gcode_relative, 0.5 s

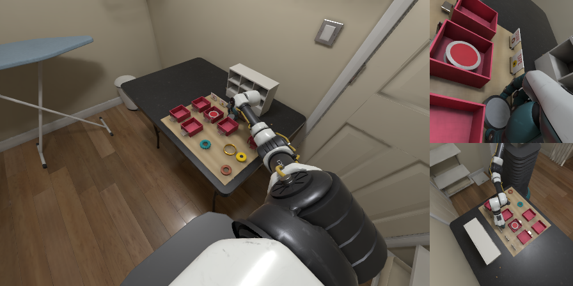R 528 -598 763, 0 0 -100, 96 -28 0, 33, tips 16 14 125, 16 81 125, 6 43 68, -10 40 61, -21 40 55. Base. Head -40 49. Camera 86 -55 1387, 44 -42 -79, -64 -77 5

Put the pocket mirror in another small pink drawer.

G91 G1 X0.3 Y-1.2 Z22.2 A0.1 B0.2 C-0.5 S18.6
M100 (thumb) -0.2 1.2 -0.1
M100 (index) -0.9 -1.7 -0.2
M100 (middle) 0.0 0.1 -4.5
M100 (ring) 0.1 0.9 -4.1
M100 (little) -1.0 0.8 -2.5
